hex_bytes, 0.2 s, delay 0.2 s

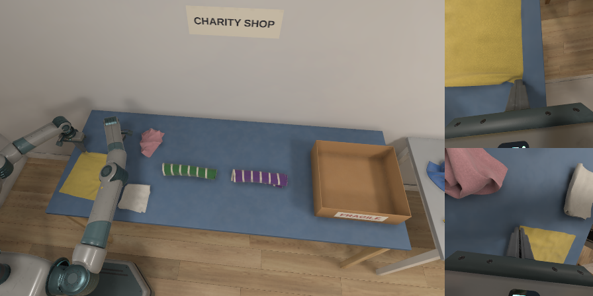R -612 1401 802, -3 95 -31, -10 -31 -95, 2. L -869 1412 879, 0 100 0, -99 0 11, 0. Base. Camera 2245, -1 85 53, 100 2 0

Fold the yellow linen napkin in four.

800800800800800800FFF7BB83980D800800800FFF800800800
